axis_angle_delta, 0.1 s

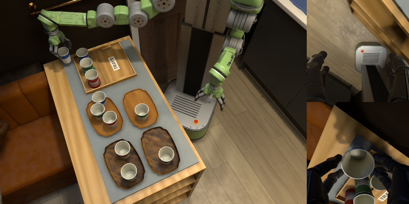R 375 -740 919, 1 0 -100, -99 10 -1, 64, tips 18 -40 147, 18 40 146, -18 39 146, -18 -40 146. L 337 192 896, 0 0 -100, 0 -100 0, 126, tips 18 74 147, 18 -74 147, -18 -74 147, -18 74 147. Base. Camera 1089 238 2048, -46 -24 -85, -42 91 -2

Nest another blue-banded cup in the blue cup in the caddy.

right position: -0.9 1.2 4.1; rotation: 0.83 0.56 0.03 0.3; gripper: 6.1; thumb: 0.0 0.1 -0.1; index: 0.0 -0.3 0.0; middle: 0.0 -0.2 -0.1; ring: 0.0 0.2 0.0
left position: 0.0 0.0 0.0; rotation: -0.85 -0.53 0.06 0.1
base: 0.0 0.0 0.0
